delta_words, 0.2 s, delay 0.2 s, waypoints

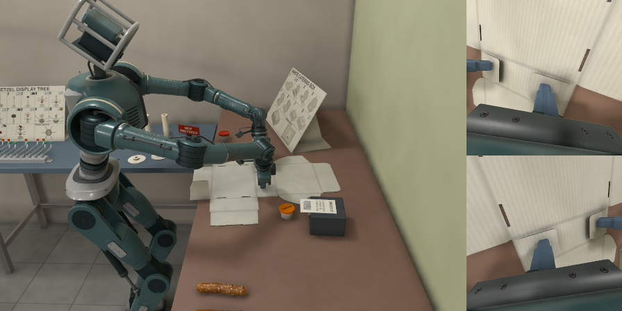R 77 848 1361, 0 93 38, -2 -38 93, 0. L 76 848 1517, 1 92 -39, -1 39 92, 0. Base. Camera 872, -2 47 88, 100 4 0

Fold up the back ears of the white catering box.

R left 23 up 70 near 11 tipnear 7 L left 23 up 70 away 9 tipaway 7 B500500500
